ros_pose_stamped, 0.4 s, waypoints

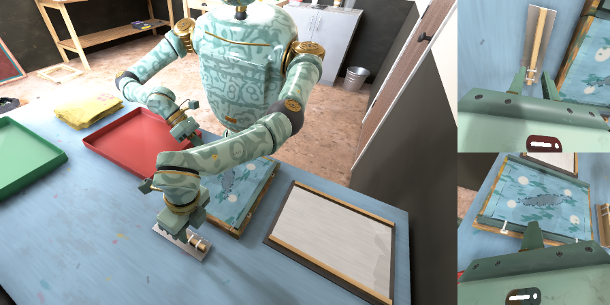R 446 67 865, 0 77 -64, 87 31 37, 0. L 690 192 859, 0 0 -100, -100 4 0, 33. Base. Camera 861 386 1349, -64 -35 -68, -51 86 3
right_pose: {position: {x: 0.4463, y: 0.0675, z: 0.8651}, orientation: {x: -0.458, y: -0.781, z: -0.364, w: 0.216}}
right_gripper: {position: 0.0000}
left_pose: {position: {x: 0.6900, y: 0.1918, z: 0.8590}, orientation: {x: 0.691, y: -0.722, z: 0.003, w: 0.000}}
left_gripper: {position: 0.0326}
base: {forward: 0.0000, left: 0.0000, turn_left: 0.000}

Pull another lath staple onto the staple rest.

right_pose: {position: {x: 0.4462, y: 0.0668, z: 0.8656}, orientation: {x: -0.454, y: -0.784, z: -0.364, w: 0.217}}
left_pose: {position: {x: 0.6521, y: 0.1576, z: 0.8690}, orientation: {x: 0.498, y: -0.867, z: 0.003, w: 0.004}}
base: {forward: 0.0002, left: -0.0003, turn_left: 0.000}
